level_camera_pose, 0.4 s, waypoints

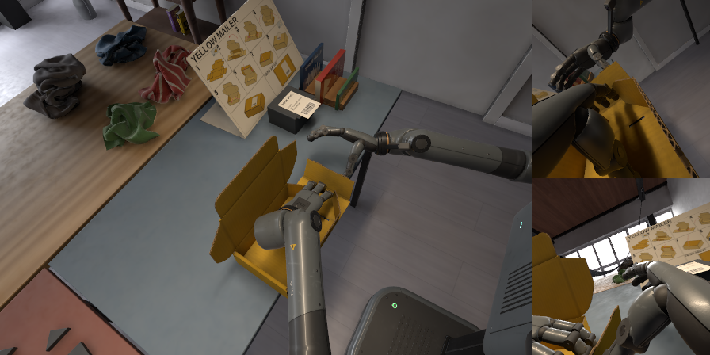R 98 700 514, -81 36 -47, -58 -37 72, 96, tips 16 -23 116, 30 116 117, 6 118 118, -19 117 115. L 53 775 380, 12 98 18, -54 22 -81, 96, tips 16 35 109, 31 -119 115, 6 -120 116, -19 -120 113. Base. Camera 794, -8 83 55, 100 10 0
R524675379419536453442463572096t500500500i500500500m500500500r500500500 L513694345512598518446522419096t500500500i500500500m500500500r500500500 B500500500

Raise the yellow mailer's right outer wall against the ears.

R520676377421543456443477579096t503500500 L513692344522592533450540423096t501500501
